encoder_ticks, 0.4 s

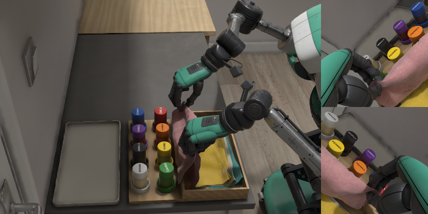R joints 142 11 -87 82 -106 80 -117, 639 94 126, 12 3 -99, 98 18 12, 0, tips 17 43 122, 24 57 125, 6 56 124, -10 43 56, -22 42 51. L joints 125 67 -65 101 84 -80 21, 631 285 133, 11 -3 -99, -96 24 -12, 0, tips 17 -44 121, 24 -57 125, 6 -55 123, -10 -43 56, -22 -42 51. Torso joints 35. Base. Camera 775 1010 863, -6 -78 -63, -100 6 1
3659,2169,1062,2977,845,2956,718,0,17,43,122,24,57,125,6,56,124,-10,43,56,-22,42,51,3471,2807,1305,3196,3006,1137,2281,0,17,-44,121,24,-57,125,6,-55,123,-10,-43,56,-22,-42,51,35,0,0,2048

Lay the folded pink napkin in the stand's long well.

3659,2187,1058,3041,833,2963,764,0,17,52,119,22,50,122,6,51,122,-10,43,56,-21,42,51,3455,2853,1313,3259,3012,1150,2300,0,16,-52,118,22,-51,122,6,-50,121,-10,-43,56,-21,-42,51,35,0,0,2048
